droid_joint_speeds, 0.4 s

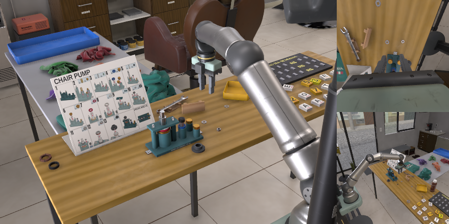R joints -7 45 -32 62 22 78 57, 673 -97 171, 0 0 -100, -98 -20 0, 37. Torso joints 506. Base. Camera -422 676 861, 76 -41 -51, -51 -86 -6

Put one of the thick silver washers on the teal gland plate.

[0.15, 0.29, 0.19, -0.17, -0.03, -0.16, -0.58, 0.66, 0.000, 0.000, 0.000, 0.000]
